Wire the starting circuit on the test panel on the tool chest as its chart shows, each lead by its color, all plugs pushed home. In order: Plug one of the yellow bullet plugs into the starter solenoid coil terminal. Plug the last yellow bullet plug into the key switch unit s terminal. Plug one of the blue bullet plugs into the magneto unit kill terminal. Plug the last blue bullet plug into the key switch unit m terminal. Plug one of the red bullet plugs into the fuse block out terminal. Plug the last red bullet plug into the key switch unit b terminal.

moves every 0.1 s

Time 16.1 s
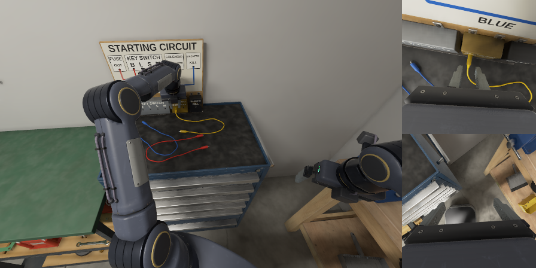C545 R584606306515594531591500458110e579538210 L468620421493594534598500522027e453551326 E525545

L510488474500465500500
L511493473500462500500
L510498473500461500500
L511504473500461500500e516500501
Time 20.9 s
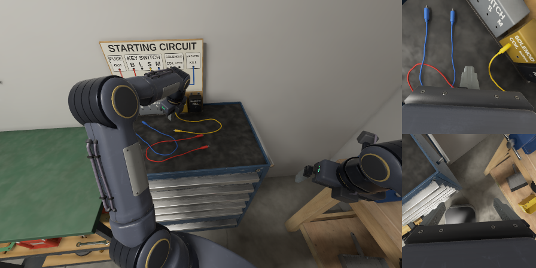C545 R584606306515594531591500458110e579538210 L465622400472594520557499582004e456544316 E525545

L513507493500465500500
L513507493500467500500
L513507493500474500500
L511506493500482501500
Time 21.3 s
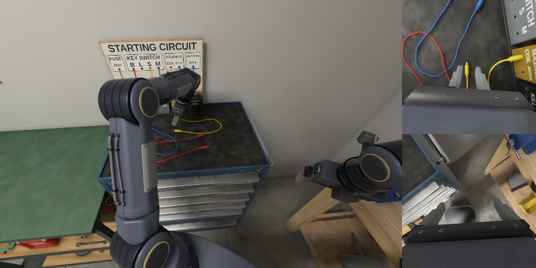C545 R584606306515594531591500458110e579538210 L471626397467594506518500598028e465547322 E525545

L507504495500491500500
L503501497500497500500
hold
hold
L499511499500500500500
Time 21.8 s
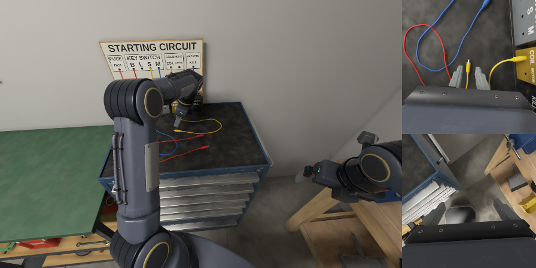C545 R584606306515594531591500458110e579538210 L472626396466594504513500599028e466548323 E525545

L499522499
L499525499
L499521498
L498516498
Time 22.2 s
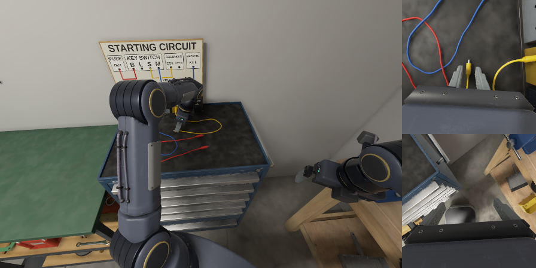C545 R584606306515594531591500458110e579538210 L472636396466594504513500599028e468550325 E525545

L499513498
L499507499
L500502499
hold
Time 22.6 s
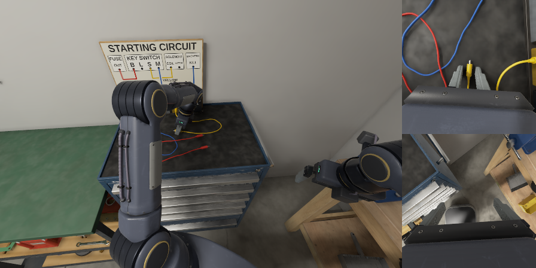C545 R584606306515594531591500458110e579538210 L472639396466594504512500599028e468550326 E525545

L500501499500500500472
hold
hold
hold
hold
